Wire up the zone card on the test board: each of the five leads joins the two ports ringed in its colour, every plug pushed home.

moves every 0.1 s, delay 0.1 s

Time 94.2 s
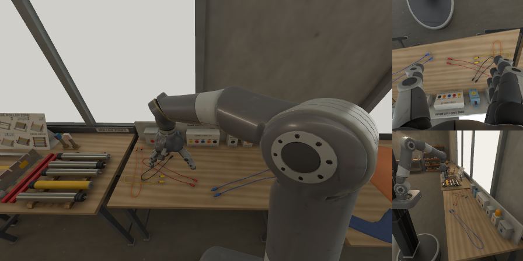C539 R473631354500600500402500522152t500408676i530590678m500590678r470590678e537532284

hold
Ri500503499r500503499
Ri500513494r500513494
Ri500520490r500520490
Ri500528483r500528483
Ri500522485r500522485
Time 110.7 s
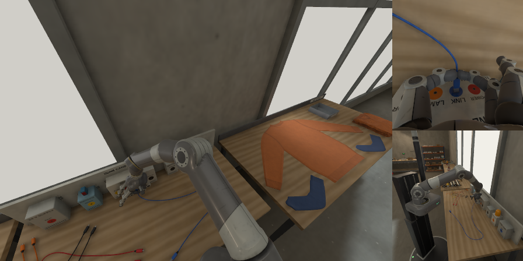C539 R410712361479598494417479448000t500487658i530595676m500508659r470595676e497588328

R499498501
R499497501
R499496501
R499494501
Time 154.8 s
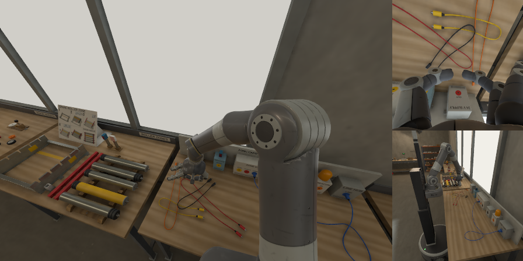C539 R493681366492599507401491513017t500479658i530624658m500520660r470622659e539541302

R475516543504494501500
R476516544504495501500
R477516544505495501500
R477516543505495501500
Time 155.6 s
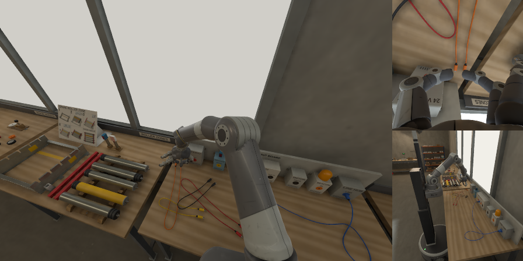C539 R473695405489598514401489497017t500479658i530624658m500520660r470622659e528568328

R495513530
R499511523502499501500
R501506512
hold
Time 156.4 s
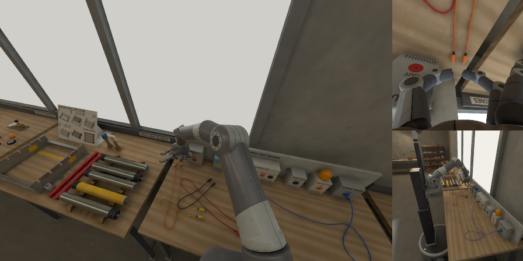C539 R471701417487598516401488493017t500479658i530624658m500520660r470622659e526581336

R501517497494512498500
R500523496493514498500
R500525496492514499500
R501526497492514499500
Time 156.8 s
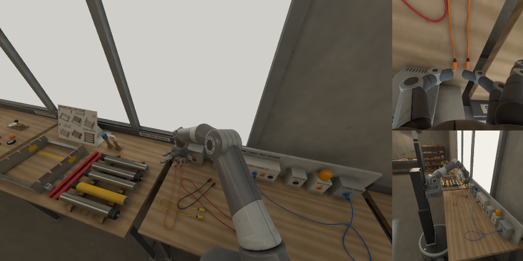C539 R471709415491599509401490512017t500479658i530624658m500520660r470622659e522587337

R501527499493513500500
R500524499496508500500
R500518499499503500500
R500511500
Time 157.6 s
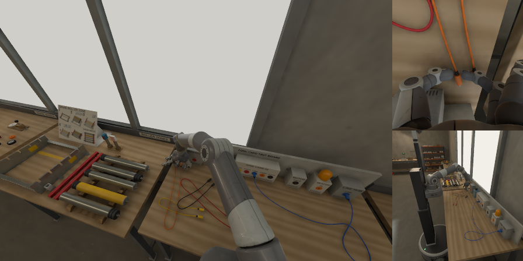C539 R471722415492600503404492528016t500479658i530624658m500518659r470622659e518600341

Rt500505499m500497501r500502498
R501504499
Rt500505500m500497502
Rt500504500m500497502
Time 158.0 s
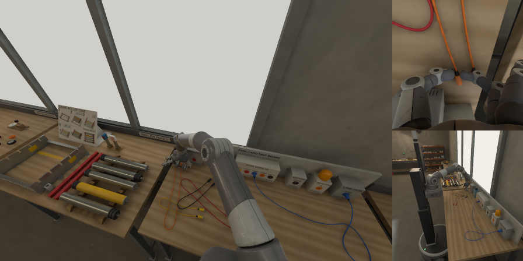C539 R471722415492600503404491528009t500482658i530624658m500515658r470622660e518600341

Rt500503500
Rt500504500m500496501
Rt500500499m500499499
R500505498t500504497i500498502m500493496r500500499
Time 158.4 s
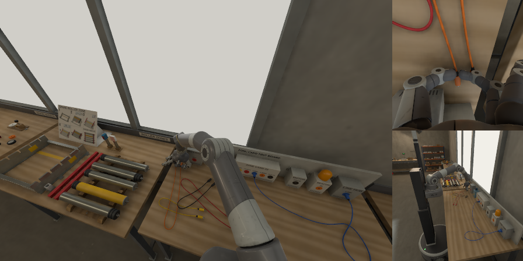C539 R471722415492600503404491528003t500486658i530624658m500512660r470621660e519600341

Rt500507496i500494505m500488494r500496503
Rt500509495i500490508m500488494r500493505
R500503498i500491507m500489495r500494505
R501500498i500492506r500496503
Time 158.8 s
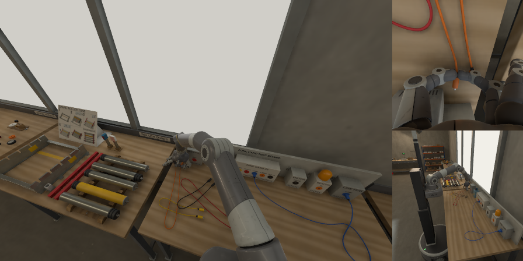C539 R471722415492600503404491528000t500487657i530617664m500509658r470612668e518600341

R500494497i500492505
R499486495i500492505m500489494r500498501
R499480495t500505497i500492505m500493497
R499479494t500503498i500492505m500496499r500498501
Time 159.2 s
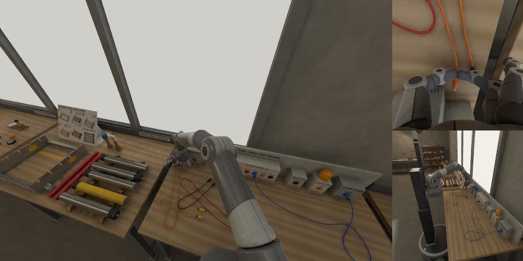C539 R471718414492600503404492528000t500487658i530607670m500509658r470609670e519597340

R499484496r500496502
R499493498m500496498r500495503
Ri500499500r500495503
Rr500495502
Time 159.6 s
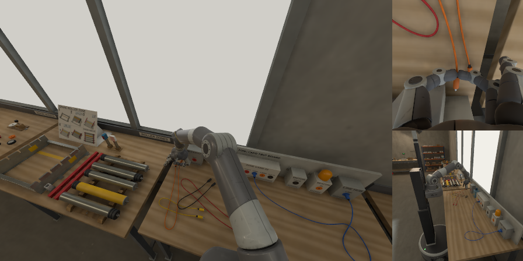C539 R470713412493600502404492528000t500487657i530600675m500510659r470604672e519592339

hold
R501495496i500497501r500497501
R502487490r500495502
R511482484
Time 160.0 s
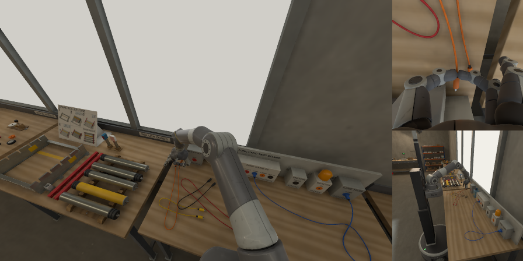C539 R471712411493600502404492528000t500487657i530598675m500510659r470599674e519591338

R524482479501499501500i500497501r500496502
R538486477501499502500m500495497
R549490476501499503500
R556494476501499503500t500504498m500493496
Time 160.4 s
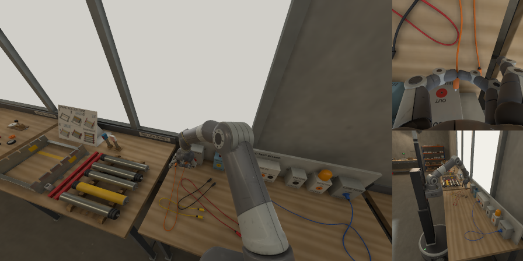C539 R483705402491599504404490527000t500487657i530595676m500509659r470595676e527576334

R558497477500499502500m500492495
R559498478500499502500t500505497m500491494
R559499478501499503500t500506496m500489493
R561500479501499502500t500507496m500488492
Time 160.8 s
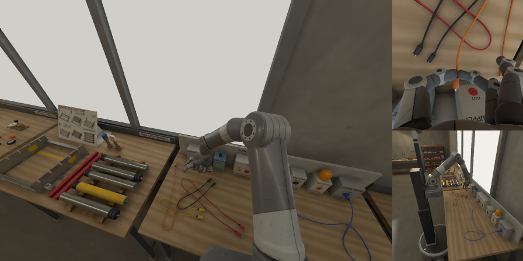C539 R509703392486599506404485525000t500487657i530595676m500509659r470595676e546564327

R560501480500499502500
R560502481500499502500t500508496m500487492
R560502481501498503500
R561502481501499503500
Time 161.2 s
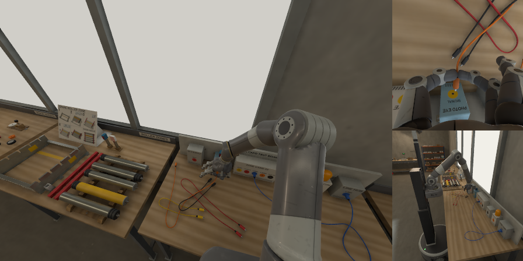C539 R535704382483598508404482523000t500487657i530595676m500509659r470595676e566559320

R561503482501499502500
R560504483501499502500
R561505484501499503500
R561505484501499503500
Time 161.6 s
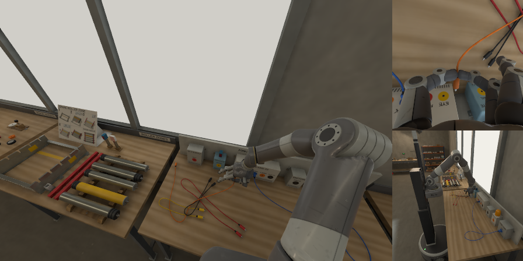C539 R562705375479597510405477520000t500488657i530595676m500510659r470595676e586559310

R561505486501499502500
R557506489501499502500
R552507492500499502500
R546508497500500502500
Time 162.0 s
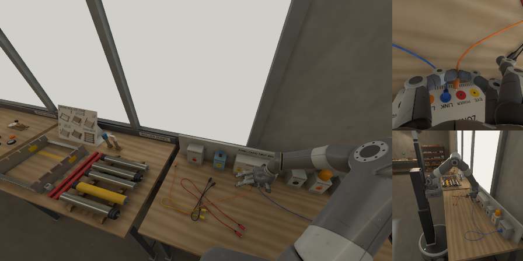C539 R588708369475596511405473518000t500488657i530595676m500510659r470595676e605565299

R538509503501500502500
R527510508t500507496m500489494
R515509513t500505498i500499501m500493497r500499500
R506506512t500504498m500494497
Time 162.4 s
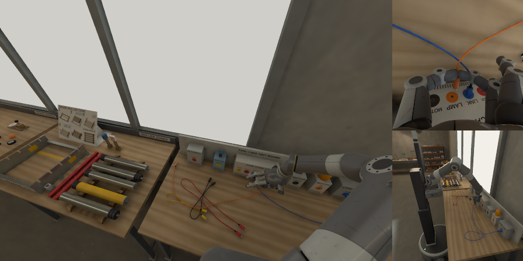C539 R603712371472595511406470518000t500488657i530595676m500510659r470595676e614573295

R502503505i500499500
hold
Rr500501500
hold
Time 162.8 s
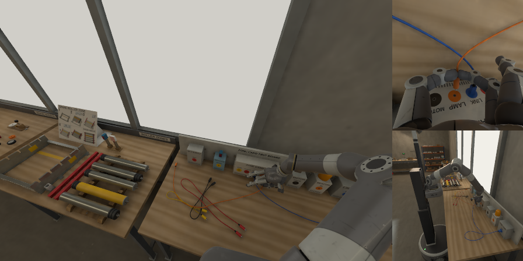C539 R604713373472595511406471518000t500488658i530593676m500510660r470594677e615576297

R500499503
R502499507
R503499509
R502500508
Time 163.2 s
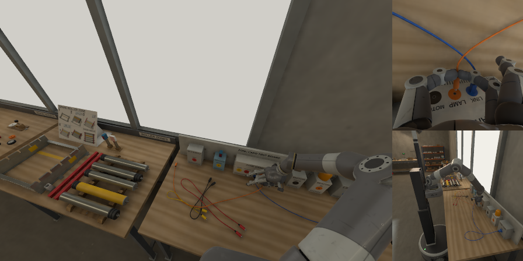C539 R605712375472595511406471518000t500488658i530594676m500510660r470595676e615576298

R502500507
R502500506
R501500504
R501499502
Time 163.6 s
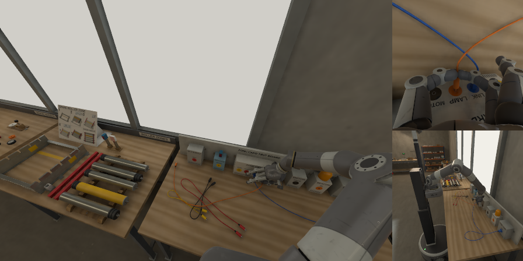C539 R606713378472595511406471518000t500488658i530594676m500510660r470595676e614578299

R501497501
R501496501
R501494501i500501500
R501493502t500505497m500492496
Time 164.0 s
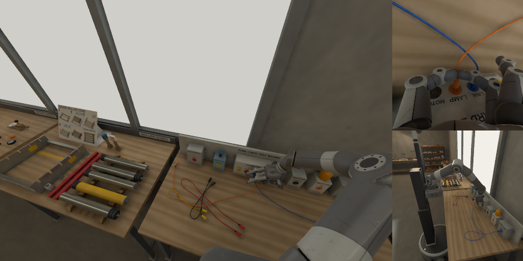C539 R606712378472595511406471518000t500488658i530594676m500510660r470595676e614578300

R501494502t500506496m500491494
Rt500507496m500489494
Rt500508495m500487493
Rt500509494m500486492
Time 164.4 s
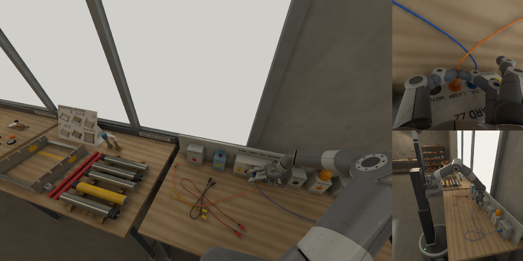C539 R606710378472595511406471518000t500487658i530595676m500510660r470595676e614577299

hold
Rt500510494
hold
R501501503
R501501504
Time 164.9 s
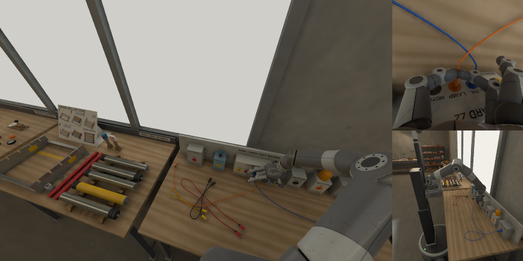C539 R606710378472595511406471518000t500488659i530595676m500510660r470595676e614577299

R502500506
R503499508
R503499510
R503499510501500499500
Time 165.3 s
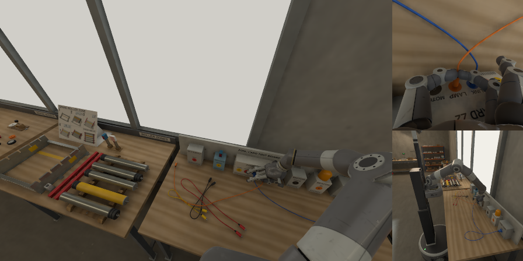C539 R606711380472595511406470518000t500488658i530595676m500510660r470595676e614578300

R502499507
hold
hold
R501499504
R500499501
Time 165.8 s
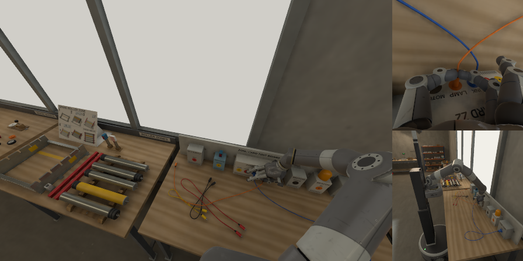C539 R606711380472596511406471518000t500488658i530595676m500510660r470595676e614578301

Rt500505496i500508496m500491494r500508496
R500499501t500497498i500520489m500501498r500517491
Rt500492499i500520488m500508500r500521487
Rt500491500i500516489m500510501r500518488
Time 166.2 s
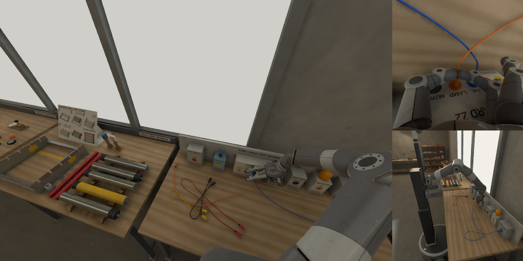C539 R606710380473596512406471518000t500486658i530607670m500510659r470606671e614577300

Rt500492500i500514489m500509501r500514489
Rm500504500r500510492
Rt500499500m500501500
R500499499
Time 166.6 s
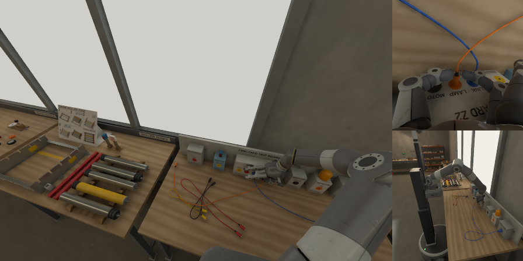C539 R606710380473596512406471518018t500478657i530623658m500519660r470623658e614577300

R502493497
R503486495
R499483490500501500500
R494483487500502500500
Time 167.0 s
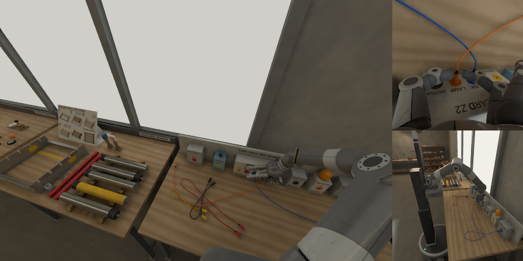C539 R607706378473596512406471518017t500479658i530624657m500519660r470625657e613575298

R481484487499505499500
R467487489498508498500
R457491493498510497500
R453493497497511497500
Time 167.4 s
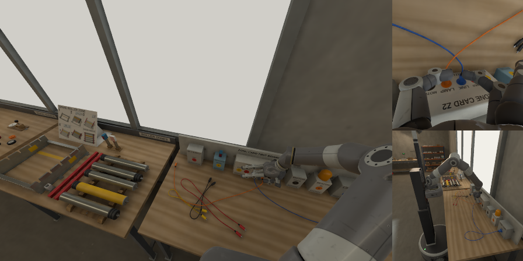C539 R597700373476596513407474527017t500479658i530624657m500519660r470625657e607565295

R453495498497512497500
R452497499498511497500
R451498500498511497500
R451498501497511497500
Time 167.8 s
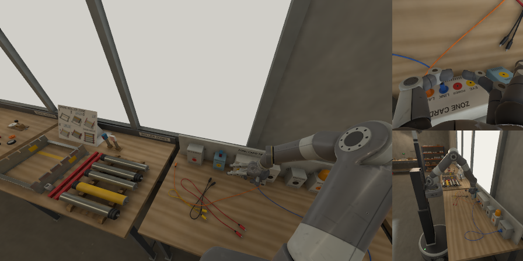C539 R575698373483598513413479544017t500479658i530624657m500519660r470625657e591555301

R451499501497511498500
R451500502497511498500
R452501501497511498500
R452502503497511497500
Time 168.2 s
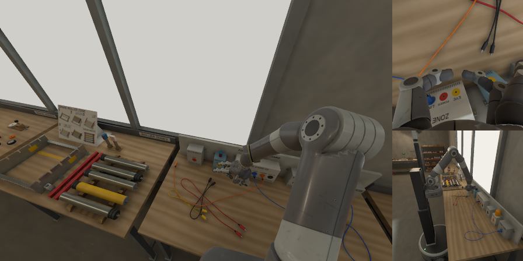C539 R554698373489599511421485560017t500479658i530624657m500519660r470625657e572550308

R452503502497511497500
R454504502497511498500
R461506505497510499500
R471508510497508499500
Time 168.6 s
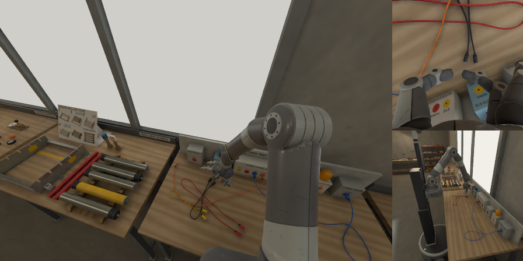C539 R533700374494600508432491573017t500479658i530624657m500519660r470625657e553550313

R486508516498505499500
R498507518500502500500
R502504512
hold
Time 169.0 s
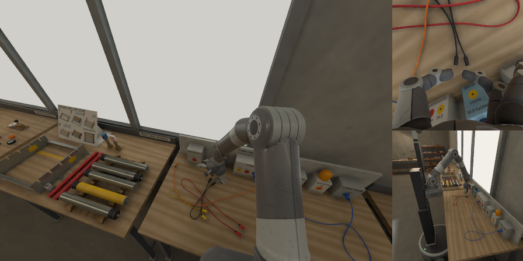C539 R528703381496600506438493578017t500479658i530624657m500519660r470625657e546555319

hold
hold
R502512501500501500500
R505525503500503500500
